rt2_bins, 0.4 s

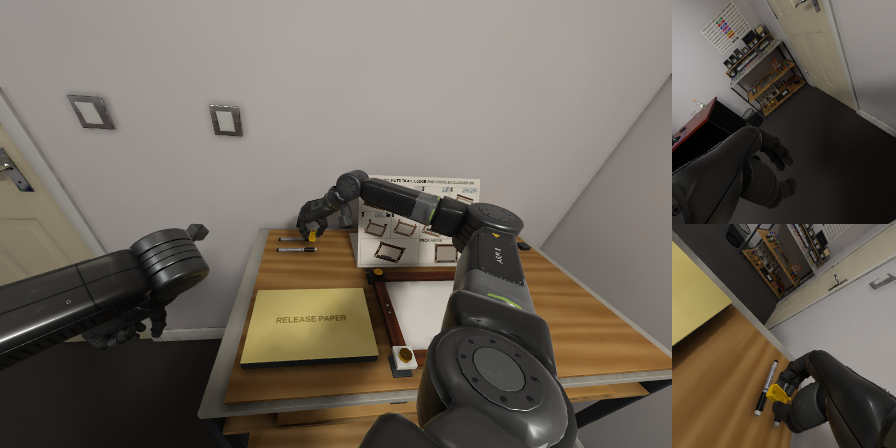R 500 -480 116, 17 -22 -96, 77 64 -1, 13, tips 15 33 124, 24 62 125, 3 61 124, -10 43 56, -22 42 50. L 488 -45 128, 4 2 -100, -74 -67 -5, 17, tips 15 -31 124, 23 -63 125, 6 -63 125, -10 -40 66, -21 -39 59. Base. Head -50 30. Camera 102 -73 538, 51 -66 -55, -76 -64 7

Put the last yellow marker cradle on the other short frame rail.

0 53 132 128 127 129 138 254 126 121 134 128 133 130 129 132 131 128 128 128 128 128 128 128 128 128 128 128 128 211 128 128 128 128 128 128 128 128 128 128 128 128 128 128 128 128 128 128 128 128
